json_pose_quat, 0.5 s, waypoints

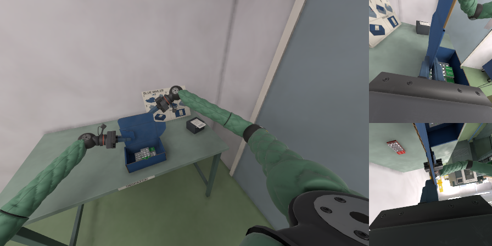R 826 -77 1131, -2 86 -50, -100 -3 0, 0. L 809 75 992, 2 -97 -26, -100 -2 0, 8. Base. Camera 148 -31 1527, 75 -31 -59, -38 -93 1
{"right": {"position": [0.826, -0.077, 1.131], "rotation": [0.349, -0.621, 0.605, 0.357], "gripper": 0.000}, "left": {"position": [0.809, 0.075, 0.992], "rotation": [0.428, 0.566, -0.556, 0.433], "gripper": 0.008}, "base": [0.000, 0.000, 0.000]}

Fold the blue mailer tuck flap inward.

{"right": {"position": [0.769, -0.079, 1.097], "rotation": [0.349, -0.621, 0.604, 0.358]}, "left": {"position": [0.809, 0.073, 0.993], "rotation": [0.426, 0.567, -0.555, 0.434], "gripper": 0.000}, "base": [0.000, 0.000, 0.002]}
